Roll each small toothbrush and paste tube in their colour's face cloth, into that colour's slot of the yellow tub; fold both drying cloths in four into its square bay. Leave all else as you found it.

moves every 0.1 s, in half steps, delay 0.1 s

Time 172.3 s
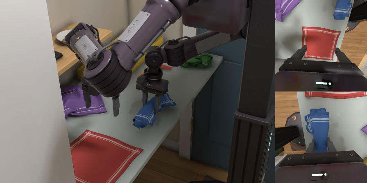C534 R508735571492599491411497545036e598662596 L466708535500600500588500452100e481629464

hold
R500482521
R498464541501502503500
R495450557503502505500
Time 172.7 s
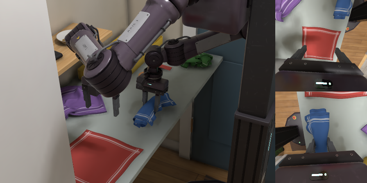C534 R507733574491599491411496546036e599662597 L466708534500600500588500452100e481629464

R494440567
R494440574501502503500
R493444577503502505500
R492450581
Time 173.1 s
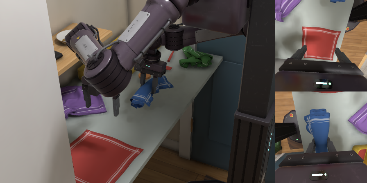C534 R505720589488599492412493547036e602662599 L466708535500600500588500452100e481629464

R492454586503502503500
R492462587503502505500
R491468591503500505500
R493472592503500503500
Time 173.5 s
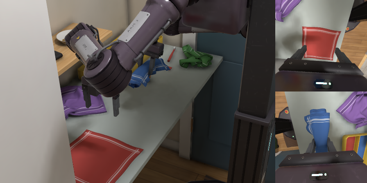C534 R503711608485599494412489547036e600662595 L466708535500600500588500452100e481629464

R492472594503502505500
R490472593503502505500
R491474589503500503500
R492474586503500503500
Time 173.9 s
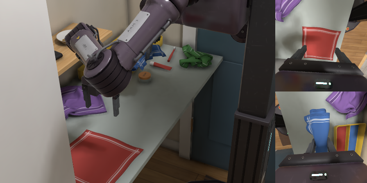C534 R500705628482598496413486547036e590663592 L466708535500600500588500452100e481629464

R494476575503502503500
R497482558503502503500
R498488541
R502492521
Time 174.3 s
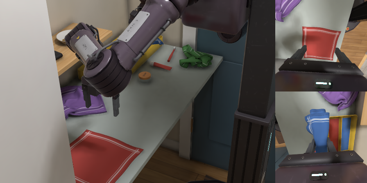C534 R499701643480598497414484548036e582663594 L466708535500600500588500452100e481629464

hold
hold
hold
hold
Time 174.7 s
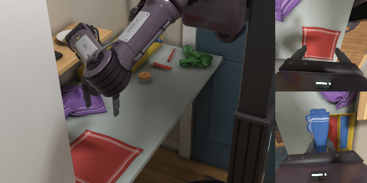C534 R499700645480598498414483548036e582663594 L466708535500600500588500452100e481629464

hold
R501504503e498506506 L502504501e497504503
R502518501e498520506 L502518501e497518503
R502534501e499534504 L502534501e497534501
R502544501e497540501 L502544501e499544502
